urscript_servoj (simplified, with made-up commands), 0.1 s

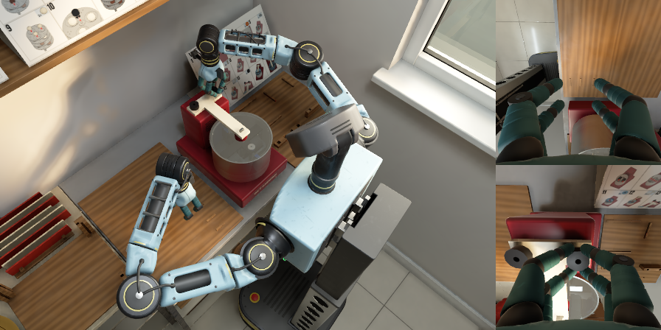R joints 107 25 -101 59 106 -95 128, 590 -178 280, -1 1 -100, -7 -100 -1, 7, tips 19 -13 130, 19 10 129, -19 9 130, -19 -10 130. L joints 109 65 -91 129 -74 97 61, 359 210 269, 0 0 -100, 100 -9 0, 43, tips 19 30 131, 19 -29 131, -19 -29 131, -19 29 131. Torso joints 751. Base. Camera -90 482 1311, 32 -41 -85, -78 -63 1
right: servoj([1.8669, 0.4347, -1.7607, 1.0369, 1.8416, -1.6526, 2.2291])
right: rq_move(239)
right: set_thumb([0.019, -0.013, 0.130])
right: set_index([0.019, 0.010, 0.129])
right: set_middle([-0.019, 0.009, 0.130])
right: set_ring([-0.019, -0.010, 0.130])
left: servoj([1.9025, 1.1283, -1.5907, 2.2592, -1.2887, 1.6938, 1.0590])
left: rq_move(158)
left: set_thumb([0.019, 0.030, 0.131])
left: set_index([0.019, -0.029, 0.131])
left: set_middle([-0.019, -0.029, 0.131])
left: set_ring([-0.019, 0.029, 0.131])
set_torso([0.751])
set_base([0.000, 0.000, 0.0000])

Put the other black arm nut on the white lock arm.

right: servoj([1.8927, 0.4376, -1.8068, 1.0505, 1.8696, -1.6302, 2.7958])
right: rq_move(255)
right: set_thumb([0.018, -0.009, 0.129])
right: set_index([0.020, 0.006, 0.127])
right: set_middle([-0.018, 0.008, 0.130])
right: set_ring([-0.018, -0.007, 0.129])
left: servoj([1.9020, 1.1263, -1.5912, 2.2603, -1.2894, 1.6929, 1.0618])
left: set_index([0.019, -0.030, 0.132])
